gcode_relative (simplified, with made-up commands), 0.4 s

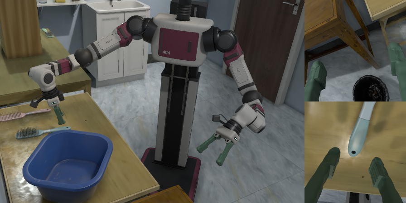R 443 -437 70, -13 19 -97, -81 -59 0, 50. L 533 234 112, 65 -48 -59, -70 -68 -21, 100. Camera 1482 229 850, -84 -20 -50, -27 96 6

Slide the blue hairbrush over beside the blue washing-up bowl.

T1 G91 G1 X-0.1 Y-1.1 Z-42.5 A0.0 B0.0 C0.0 S42.3
